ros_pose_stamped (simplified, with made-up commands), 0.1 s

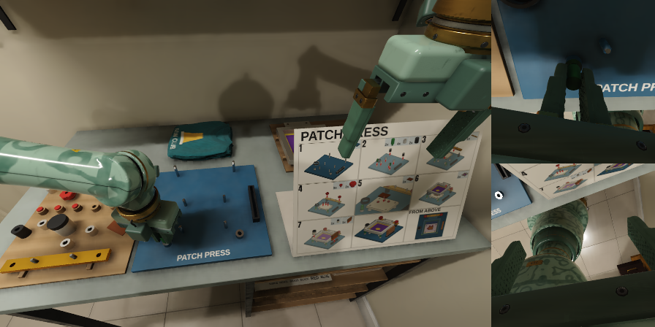R 374 -187 325, 0 -1 -100, 1 -100 1, 110. L 371 195 52, 0 0 -100, -12 -99 0, 15. Base. Camera 175 2 490, 71 1 -71, 2 -100 0
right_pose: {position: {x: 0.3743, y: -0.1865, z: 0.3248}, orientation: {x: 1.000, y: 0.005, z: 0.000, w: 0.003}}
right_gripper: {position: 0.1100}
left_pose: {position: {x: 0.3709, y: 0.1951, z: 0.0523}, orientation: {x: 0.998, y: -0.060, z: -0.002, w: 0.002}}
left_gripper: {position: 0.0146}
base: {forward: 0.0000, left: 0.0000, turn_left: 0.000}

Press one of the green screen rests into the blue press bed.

right_pose: {position: {x: 0.3743, y: -0.1864, z: 0.3248}, orientation: {x: 1.000, y: 0.005, z: -0.001, w: 0.003}}
left_pose: {position: {x: 0.3703, y: 0.1951, z: 0.0470}, orientation: {x: 0.998, y: -0.060, z: -0.002, w: 0.001}}
left_gripper: {position: 0.0002}
base: {forward: 0.0000, left: -0.0001, turn_left: 0.000}
